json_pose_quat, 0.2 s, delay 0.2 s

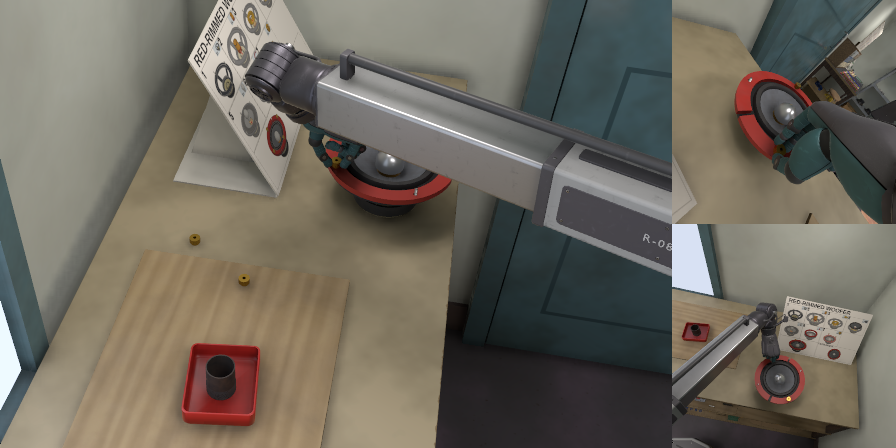R 750 -253 115, 0 -1 -100, -79 -61 1, 10, tips 15 35 121, 24 61 122, 6 60 122, -7 29 64, -17 31 56. Base. Camera 383 818 1059, 23 -68 -70, -92 -37 7
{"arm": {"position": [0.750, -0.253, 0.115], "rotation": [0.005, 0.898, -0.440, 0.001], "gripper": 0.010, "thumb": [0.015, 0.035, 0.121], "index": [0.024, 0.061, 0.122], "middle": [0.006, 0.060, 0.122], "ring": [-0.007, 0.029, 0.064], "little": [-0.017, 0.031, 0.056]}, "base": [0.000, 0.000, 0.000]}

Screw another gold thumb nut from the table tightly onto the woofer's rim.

{"arm": {"rotation": [0.005, 0.898, -0.440, -0.002], "gripper": 0.015, "thumb": [0.015, 0.031, 0.121], "index": [0.024, 0.065, 0.124], "middle": [0.006, 0.064, 0.122], "ring": [-0.007, 0.030, 0.064], "little": [-0.016, 0.031, 0.058]}}
